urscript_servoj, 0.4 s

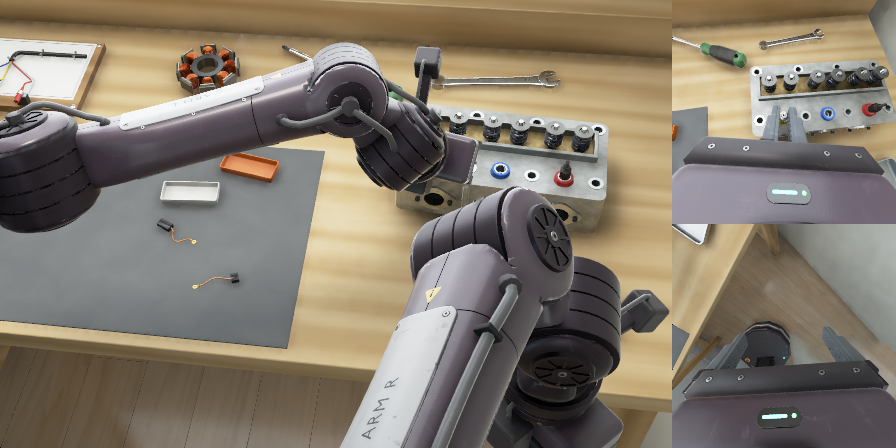R joints 134 26 -137 79 -75 43 132, 565 -242 165, 0 0 -100, 0 -100 0, 110. L joints 85 -2 -64 29 -61 -59 126, 778 101 85, 57 34 -74, 52 -86 1, 11. Torso joints 637. Camera 286 -410 875, 34 51 -79, 80 -60 -4
servoj([2.3470, 0.4475, -2.3846, 1.3764, -1.3157, 0.7454, 2.3083]) # right
rq_move(0) # right
servoj([1.4767, -0.0421, -1.1095, 0.5003, -1.0623, -1.0337, 2.2006]) # left
rq_move(230) # left
set_torso([0.637])

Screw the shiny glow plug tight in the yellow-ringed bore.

servoj([2.3487, 0.4494, -2.3836, 1.3800, -1.3160, 0.7436, 2.3096]) # right
servoj([1.4236, 0.2222, -1.1867, 0.8961, -1.0508, -0.7949, 2.0067]) # left
rq_move(255) # left
